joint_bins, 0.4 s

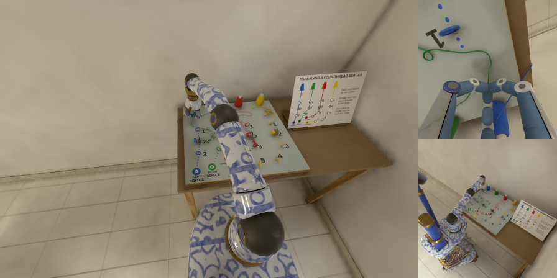R joints -6 67 23 37 -22 72 -19, 715 156 814, 10 4 -99, 77 63 10, 0, tips 0 -6 134, 5 5 134, -6 4 135. Torso joints 439. Base. Head -6 51. Camera 15 142 1457, 62 -7 -78, -11 -99 0

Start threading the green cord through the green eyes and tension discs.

128 128 128 128 128 128 128 0 128 128 128 128 128 128 128 128 128 128 128 128 128 128 128
